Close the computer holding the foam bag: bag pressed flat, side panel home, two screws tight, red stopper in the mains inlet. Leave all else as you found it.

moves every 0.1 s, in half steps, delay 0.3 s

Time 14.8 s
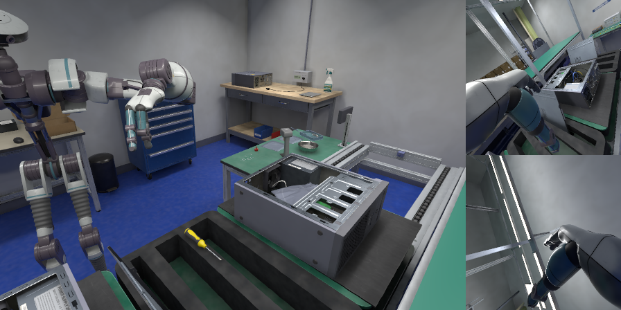C524 R283509352546491412529408525119t521486652i530630654m506630654e149585422 L438564421502594466495534594085t522514652i521371653m508446593e441558571

R446574442573498438500e487498514
R445580448569504441500e487496512
R445586456566508442500e488496511
R443586463562512443500e488496511
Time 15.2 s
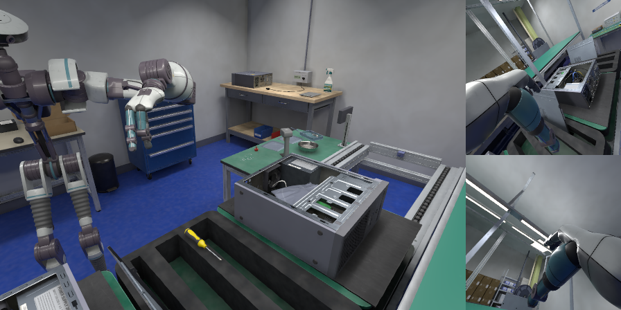C524 R272524339555516418484406470119t521486652i530630654m506630654e145585426 L438564421502594466495534594085t522514652i521371653m508446593e441558571

R444590469557518448500e490496509
R446590477553520451500e491496506
R447586485551522456500e492498508
R448586491545524459500e494498508
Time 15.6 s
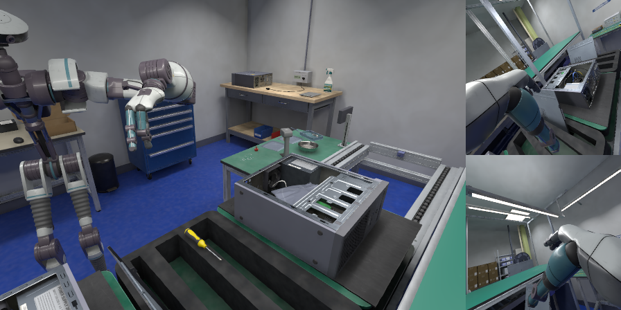C524 R261543332560528425447443437119t521486652i530630654m506630654e142584429 L438564421502594466495534594085t522514652i521371653m508446593e441558571

R450580498542526464500e495494505
R453578504540528469500e496494501
R456570507534528473500e496496501
R459564510531526476500e497500503
